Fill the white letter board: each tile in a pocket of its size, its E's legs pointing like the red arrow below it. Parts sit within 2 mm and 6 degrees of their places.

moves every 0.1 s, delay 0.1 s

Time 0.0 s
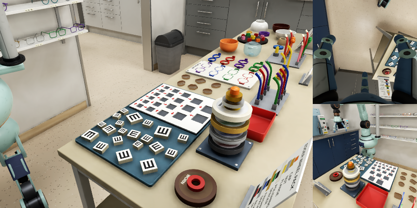C532 R399550337500600500582500558142t500418647i571541647m429541647e349451398

hold
B500501500
B500505500
B501510500
B502516500
B502520500
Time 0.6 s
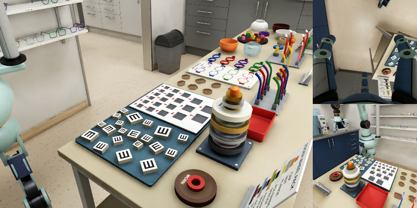C532 R402550339501600500582500558142t500418647i571541647m429541647e352451400

B502525500
B502528500
B503531500
B503534500
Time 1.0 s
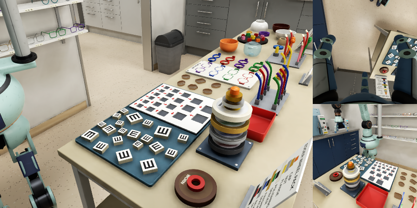C532 R411550344501600500582500558142t500418647i571541647m429541647e362451406

B503535499
B503536499
B503537500
B503537500
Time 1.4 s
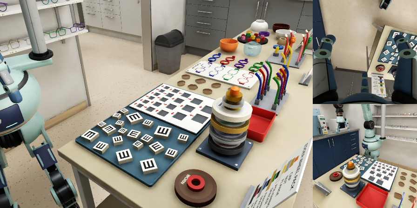C532 R423550351500600500582500557142t500418647i571541647m429541647e372451412

B504536500
B503533500
B503530500
B502527500
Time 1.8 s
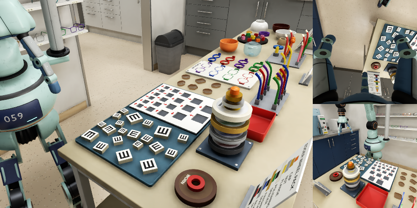C532 R439550360500600500582500557142t500418647i571541647m429541647e389451421

B502524500
B502520500
B502515500
B501510500
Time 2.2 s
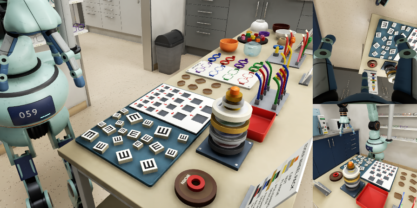C532 R447550365500600500582500557142t500418647i571541647m429541647e397451426

B500505500
hold
hold
hold
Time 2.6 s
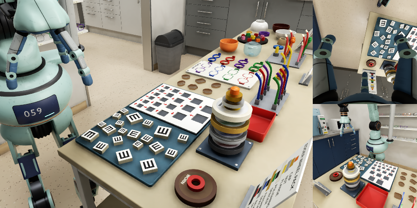C532 R449550366500600500582500557142t500418647i571541647m429541647e398451427

hold
hold
hold
hold
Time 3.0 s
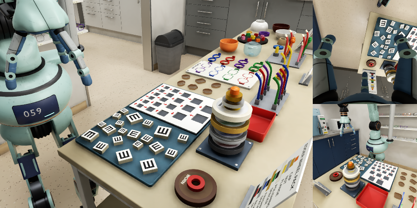C532 R448550365500600500582500557142t500418647i571541647m429541647e398451427

R500502501t500507500i494497500m506497500
R501504501500501500500t500512500i490494500m510494500
R502507503500502500500t500511500i490494500m510494500
R503510504500503500500t500509499i491495499m509495499
R504513505500504500500t500506500i491495500m509495500
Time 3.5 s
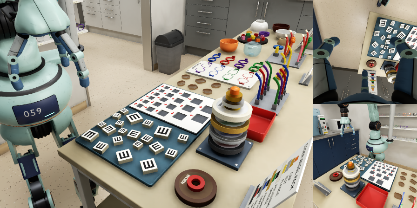C532 R449552366500600500583500556123t500430647i560535647m440535647e399451426

R504517507500505500500t500505500i490495500m510495500
R505518507500506500500t500505500i490494500m510494500
R505518508500506500500t500507500i490494500m510494500
R504518508500506500500t500508500i490494500m510494500
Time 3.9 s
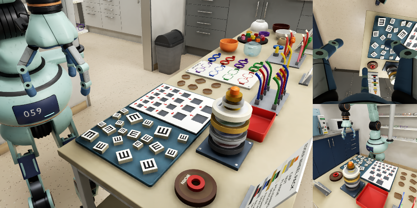C532 R451559369500600500587500549101t500437647i549528647m451528647e401452424

R504518507500506500500t500508500i490494500m510494500
R505519507500506500500t500508500i490494500m510494500
R505519507500506500500t500508500i490494500m510494500
R505519508500505500500t500509500i489494500m511494500
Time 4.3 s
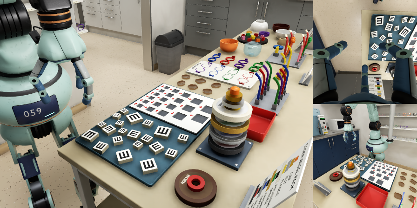C532 R453568372500600500591500541076t500447647i537522647m463522647e404454422

R505518508500505499500t500511500i490494500m510494500
R504518508500506499500t500512500i495497500m505497500
R504518507500506500500t500512500i496498500m504498500
R505518507500505500500t500509500i499499500m501499500
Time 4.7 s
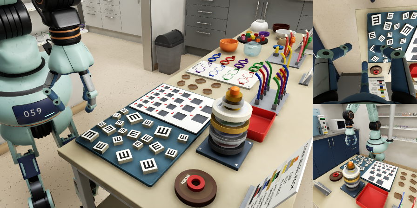C532 R455576376500600500594500533053t500461647i528516647m472516647e408455420

R505519508500505500500t500503499i494496498m506496498
R505518507500506500500t500505500i499499500m501499500
R505518507500506500500t500503499i496498499m504498499
R505518507500506500500t500506499i494497498m506497498
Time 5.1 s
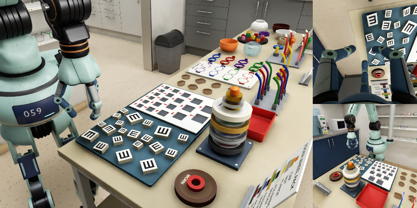C532 R457584379500600500597500525042t500468646i524514646m476514646e412458417

R504519508500506500500t500501500i502501500m498501500
R504519508500506500500
R505518508500505500500t500499501
R505518507500505499500
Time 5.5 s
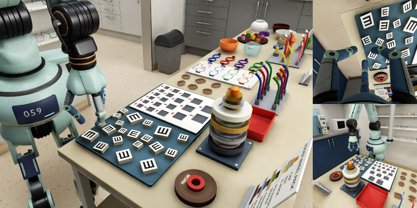C532 R459592382500600500599500516041t500470646i525514646m475514646e417461415

R504518505500504499500
R502518504500503500500
R502518504500503500500
R501515502
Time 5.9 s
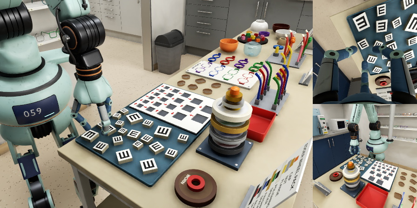C532 R461600385500600500599500510043t500470647i526515646m474515646e422465412

R500511501
R500508500
R500505500
hold
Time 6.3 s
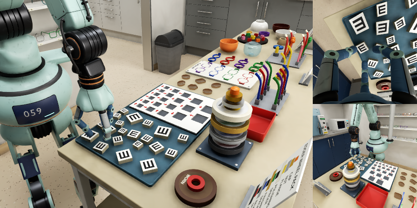C532 R461604385500600500600500509043t500470647i526515646m474515646e424467411

hold
hold
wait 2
R500503500
R500506500
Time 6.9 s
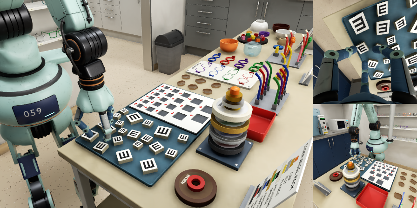C532 R461605385500600500600500509043t500470647i526515646m474515646e425467410

R500509500
R499511500
R499512500
R500511500
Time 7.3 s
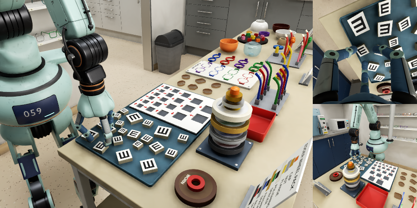C532 R461609385500600500600500509043t500470647i526515646m474515646e426469409

R500509500
R500508500
R500507500
R500506500t500506500i496498501m504498501
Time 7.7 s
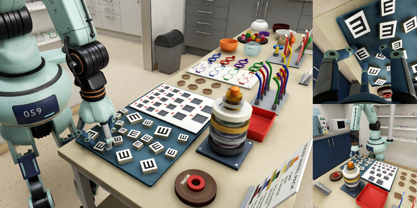C532 R461613385500600500600500509043t500470647i526515646m474515646e429472407

R500504500t500512500i490495501m510495501
Rt500512500i490494500m510494500
Rt500501499i497498499m502499499
R500501501t500503497i498499497m505495496
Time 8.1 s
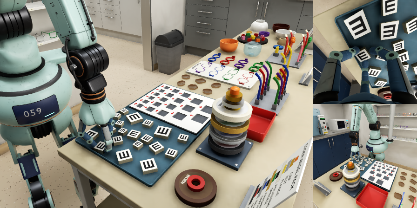C532 R461614385500600500600500509031t500476648i517510647m478514648e429473406

Rt500507496i496498496m509492494
Rt500509496i493496496m511491494
Rm509492495
Rt500510497m509490496
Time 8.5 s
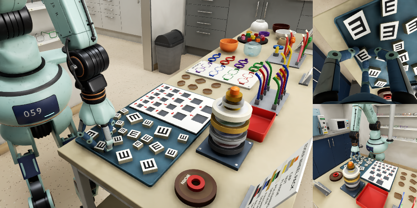C532 R461615385500600500600500509027t500476646i514508643m480514646e430473406

Rt500510497
Rm508489496
hold
hold
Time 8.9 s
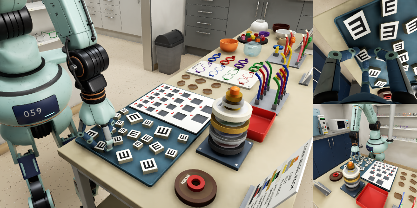C532 R461615385500600500600500509027t500476647i514508643m480514646e430473406

R500497500
R500493500
R500488500m508488495
R501485500
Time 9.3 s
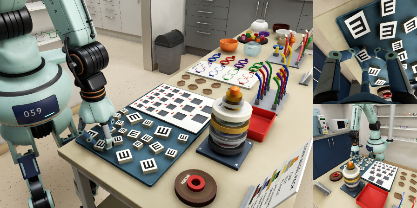C532 R461613385500600500600500509027t500476647i514508643m479514646e429472407

R504485504500501501500
R510487509500502501500
R520492517500503500500
R529496526500505500500
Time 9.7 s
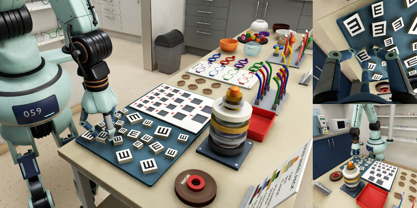C532 R465606389500600500600500506027t500476647i513508643m479513646e428468412

R539499535500507500500
R547500543500508500500i498499499m508487495
R551500546500508499500
R552500546501508499500
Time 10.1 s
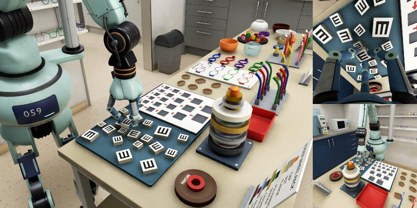C532 R485606407499600499600500495027t500476647i513508643m479513647e437471421

R548501543501508500500
R543502539500508500500
R533505530500506499500
R524507522501504499500
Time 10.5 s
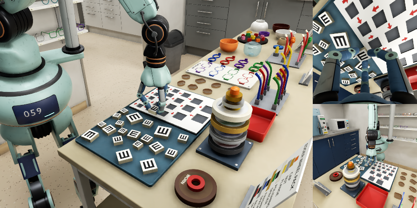C532 R503607424499600499599501484027t500476647i513508643m479513647e447478429

R513508512501502499500t500510496i499499500m508488495
R506509505
R502507501
R500505500
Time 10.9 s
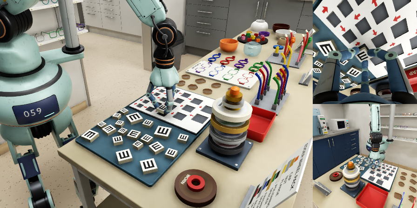C532 R507610428500600500598500482027t500476647i513508644m478513647e451481431

hold
hold
R500500500
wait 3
R500501501500498500500
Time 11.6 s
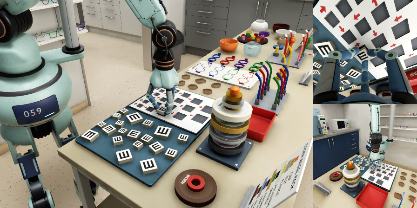C532 R507611428500600500598500482027t500476647i513508644m478513647e451481431

R500502502500496500500
R500503502500496500500
R500503501
R500503500500499500500i500498499
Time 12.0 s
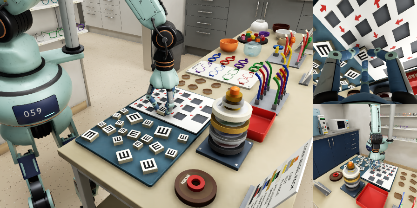C532 R507612428500600500599500487027t500476647i513508644m478513647e452482431

R500503500t500508497m507492497
R500503500t500503499i500499500m502497499
Rt500499500i501501500m499500500
Rt500497500i503503501m497501500
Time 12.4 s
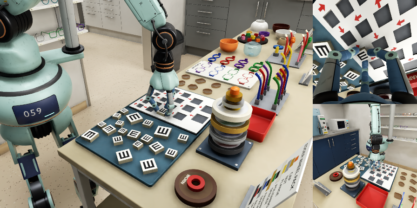C532 R507613428500600500599500487028t500475647i514507643m478514647e452483431

R500499500t500495500i504504501m496502500
Rt500494500i509506502m494503500
Ri509505502m496502500
Rt500498500i508504502m499500500
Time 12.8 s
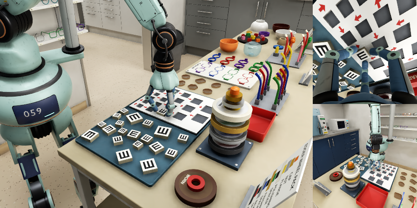C532 R507613428500600500599500487042t500469647i521513645m473516647e452482431

Rt500500499
Ri503501501
R500497500
R500494500
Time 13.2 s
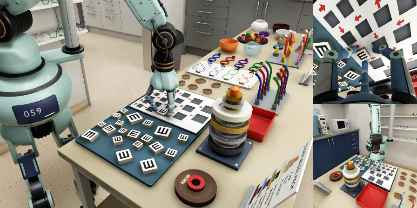C532 R507612428500600500599500487045t500469646i526515646m473516647e452482431

R500490500
R499487499t500498500i503502500m498501500
R496486493
R492487485
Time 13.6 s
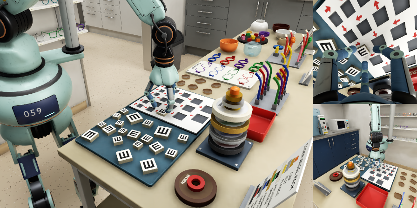C532 R506608428500600500599500487047t500468646i527516647m473516647e450480431

R486492474500501500500
R479496462
R473498450500502500500
R468500442
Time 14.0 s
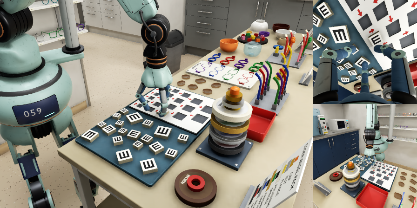C532 R497605411500600500599500485050t500467646i529517647m471517647e443475423

R466501438500502501500
R467502437
R470505444499502500500
R474509453
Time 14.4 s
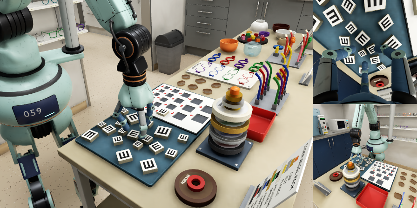C532 R483606385500600501598500483050t500467646i529517647m471517647e435475410

R482511467
R488512477
R494510488
R498507496500501500500
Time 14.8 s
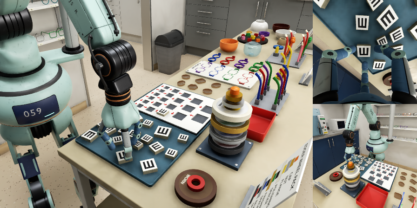C532 R478611374500600500598500482050t500467646i529517647m471517647e434479404

R500503500
hold
hold
hold
hold
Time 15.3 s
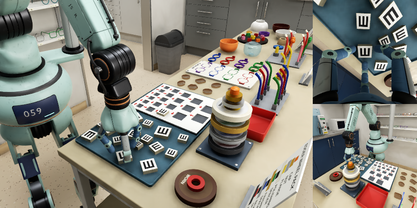C532 R478611374500600500598500481050t500467646i529517647m471517647e435479403

R500503500
R501506500
R501507500
R500507500t500504500i496498500m505497500
hold
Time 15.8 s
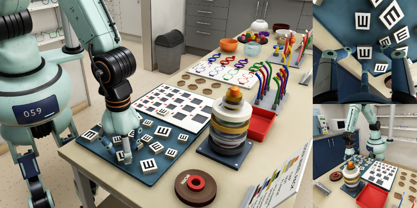C532 R478613374500600500598500481050t500467646i529517647m471517647e436480403

R500502500t500504500i496498500m505497500
Rt500504500i496497500m503498500
Rt500502500i497498499m503498499
Rt500505498i493495497m507496497
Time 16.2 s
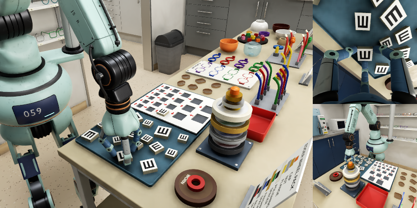C532 R478615374500600500598500481041t500471647i525515647m476514647e436481402

Rt500508497i489493495m511494495
hold
Rm509495496
hold
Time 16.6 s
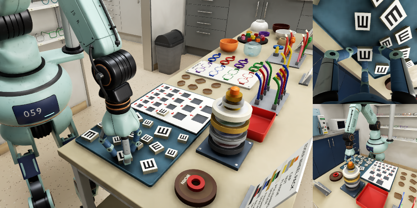C532 R478615374500600500598500481039t500471646i524515646m478512646e436481402

R500497500i491493496
R500493500
R500488500
R500485501
